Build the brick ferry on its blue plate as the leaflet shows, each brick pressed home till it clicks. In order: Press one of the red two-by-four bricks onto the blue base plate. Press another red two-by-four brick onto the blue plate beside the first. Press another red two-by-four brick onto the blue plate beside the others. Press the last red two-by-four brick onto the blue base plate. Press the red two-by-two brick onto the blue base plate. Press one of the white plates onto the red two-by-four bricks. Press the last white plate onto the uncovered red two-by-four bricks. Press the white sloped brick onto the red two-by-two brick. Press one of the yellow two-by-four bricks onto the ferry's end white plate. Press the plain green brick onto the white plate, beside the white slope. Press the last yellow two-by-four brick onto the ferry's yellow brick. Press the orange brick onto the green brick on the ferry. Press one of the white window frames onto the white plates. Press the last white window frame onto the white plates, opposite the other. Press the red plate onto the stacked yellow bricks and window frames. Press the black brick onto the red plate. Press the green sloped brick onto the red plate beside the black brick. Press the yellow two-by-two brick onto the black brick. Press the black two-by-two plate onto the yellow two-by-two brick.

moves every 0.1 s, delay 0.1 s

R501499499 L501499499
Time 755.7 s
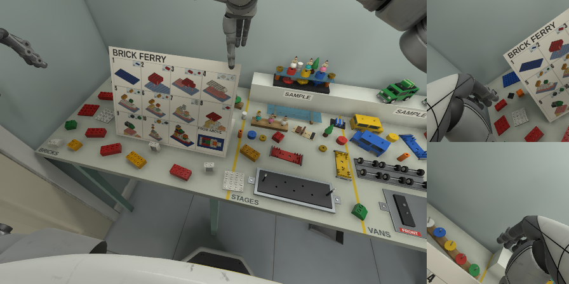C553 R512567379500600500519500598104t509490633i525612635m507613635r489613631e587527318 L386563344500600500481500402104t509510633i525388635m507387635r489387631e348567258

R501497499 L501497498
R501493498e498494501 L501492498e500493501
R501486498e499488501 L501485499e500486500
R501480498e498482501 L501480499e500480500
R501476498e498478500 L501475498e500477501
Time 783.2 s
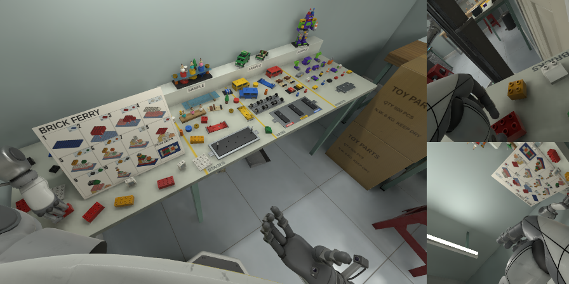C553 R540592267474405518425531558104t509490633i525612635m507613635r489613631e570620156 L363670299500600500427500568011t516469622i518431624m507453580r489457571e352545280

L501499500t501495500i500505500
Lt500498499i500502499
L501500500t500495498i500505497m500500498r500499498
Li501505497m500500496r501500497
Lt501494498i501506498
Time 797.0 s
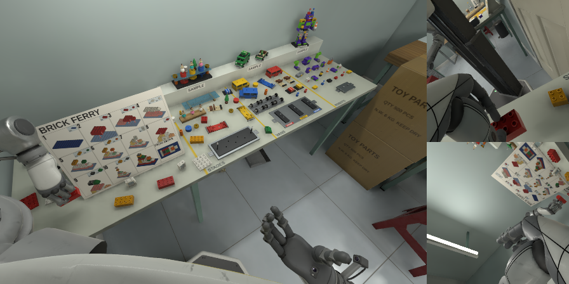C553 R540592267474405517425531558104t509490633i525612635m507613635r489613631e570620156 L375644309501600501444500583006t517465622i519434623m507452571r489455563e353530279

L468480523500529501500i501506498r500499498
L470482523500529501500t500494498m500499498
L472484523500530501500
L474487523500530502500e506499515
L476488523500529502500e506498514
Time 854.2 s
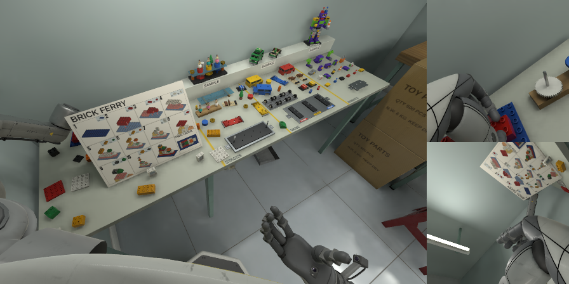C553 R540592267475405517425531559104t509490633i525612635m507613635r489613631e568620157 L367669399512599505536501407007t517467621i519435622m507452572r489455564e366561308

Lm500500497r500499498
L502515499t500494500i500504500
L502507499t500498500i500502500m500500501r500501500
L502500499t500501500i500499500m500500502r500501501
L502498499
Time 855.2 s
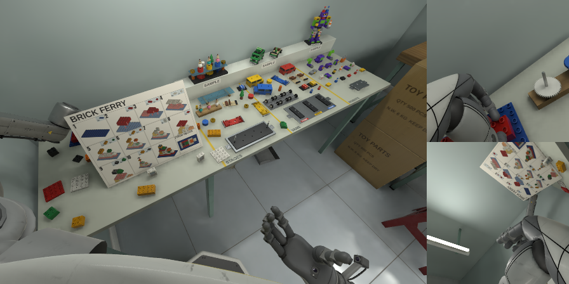C553 R540592267474405518425531558104t509490633i525612635m507613635r489613631e570620156 L368667397513599504535499406012t516470621i518432622m507452571r489455563e366556307

L500463499500505500500t497512504i498486503m500500506r500501506
L500454500500508501500t498512506i499487506m500501505r500501505
L500449502499513501500t497514510i500489508m500500504
L499449503499518500500t498509508i500491508r500501502
L498454504499523500500t499504504
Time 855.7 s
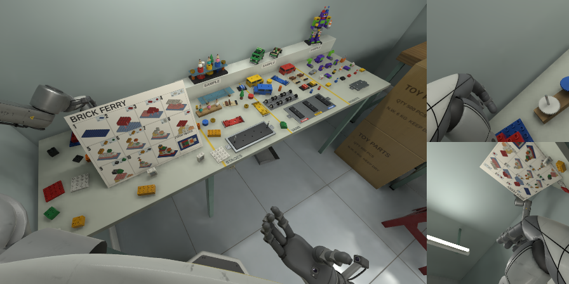C553 R540592267475405517425531558104t509490633i525612635m507613635r489613631e569620156 L368645398512599502519499402041t512489630i516411630m507453579r489456570e364538304

L498461503499527501500t500502500r500500501e497493494
L498471501499529501500
L497481498499529501500t500500499
L498489496499529501500t500499500
L499494493499528502500
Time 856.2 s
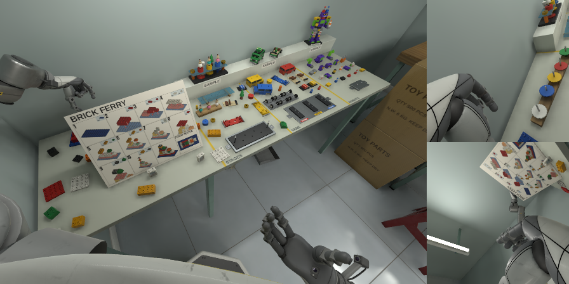C553 R540591267474405518425531558104t509490633i525612635m507613635r489613631e570620156 L366629399509599495469498405045t512492632i516408633m507453580r489457571e364539303

L500498490500528501500
L499501487500528501500
L499505485500528501500
L500507483501528501500
L500510480501528501500
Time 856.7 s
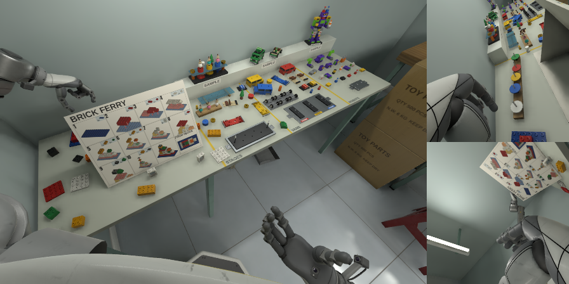C553 R540592267474405518425531558104t509490633i525612635m507613635r489613631e570620156 L365630392502600492424497435044t512491632i516408633m507453580r489456571e366547307

L500511478500528501500
L500512475500528501500
L500513473500529500500
L500514471501528500500e503507504
L500516468501528500500
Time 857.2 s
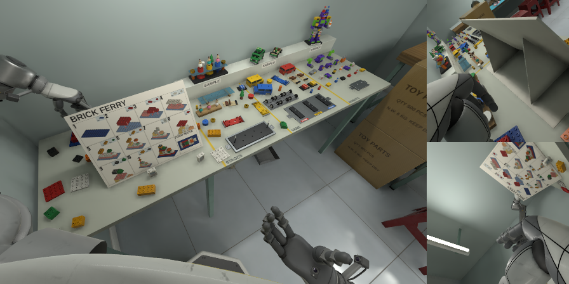C553 R540592267474405518425531558104t509490633i525612635m507613635r489613631e570620156 L364637380498600495401497483044t512491632i516408633m507453580r489456571e368552309

L501516465500528500500
L501517464500528500500
L501517463501528500500
L501518460500528499500
L501518458500529499500
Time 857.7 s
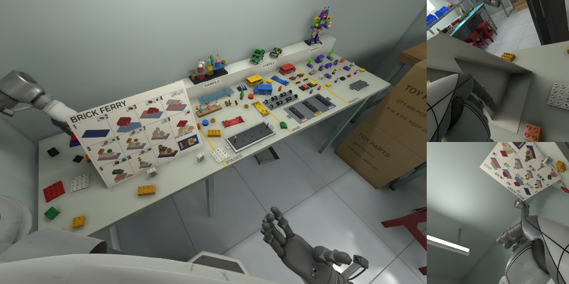C553 R540592267474405518425531558104t509490633i525612635m507613635r489613631e570620156 L364646363496600499405497531044t512491632i516408633m507453580r489456571e366552307

L500518457500529499500
L501517456500528499500
L501517456500528499500
L501515459499527499500e496492494
L501513464499524499500e498493496
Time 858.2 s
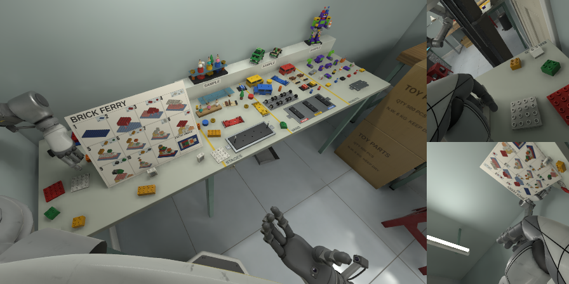C553 R540592267474405517425531558104t509490633i525612635m507613635r489613631e570620156 L365657338499600501439499579044t512491632i516408633m507453580r489456571e362548301

L501511475499518500500
L501508486499513500500
L501504494500507500500
hold
L501499499
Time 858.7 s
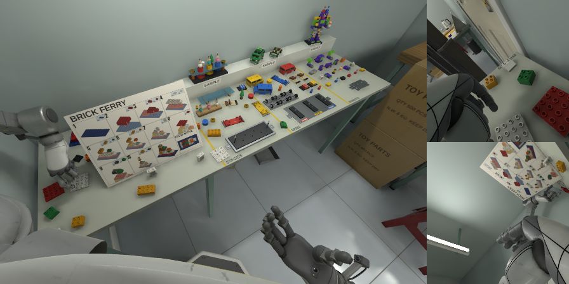C553 R540591267474405517425531558104t509490633i525612635m507613635r489613631e570620156 L365661329500600500461500592044t512491632i516408633m507453580r489456571e362547301

hold
L501501499t500498498i500501498
L501509498t501495495i500505495
L501516497500499500500
L500518498t501496495i500505495
L500516498t501496495i500504495
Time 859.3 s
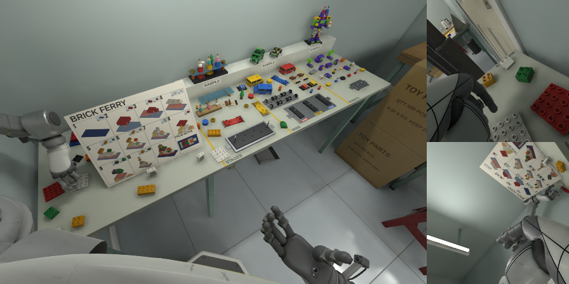C553 R540591267474405518425531558104t509490633i525612635m507613635r489613631e570620156 L365667329500600500460500592037t513486627i516413629m507453580r489456571e363551302

L501512499t501496496i500504495
L501508499t501497497i500504497
Li500505499
Lt500498499i500505500
Lt500498500i500505500
